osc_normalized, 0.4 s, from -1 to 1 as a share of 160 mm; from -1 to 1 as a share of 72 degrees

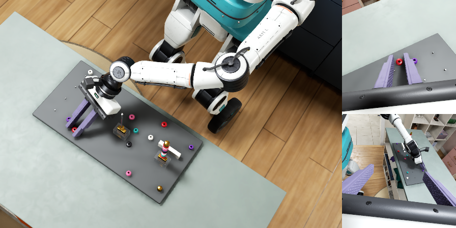R 365 -299 387, 21 80 -57, 98 -18 10, 128. L 701 -1 31, 68 -10 -73, -15 -99 0, 25. Camera 961 460 1344, -35 -20 -91, -69 72 11

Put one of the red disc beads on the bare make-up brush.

[0.000, 0.000, 0.000, 0.000, 0.000, 0.000, -1.00, -0.001, -0.001, 0.022, 0.000, 0.000, 0.000, 0.89]
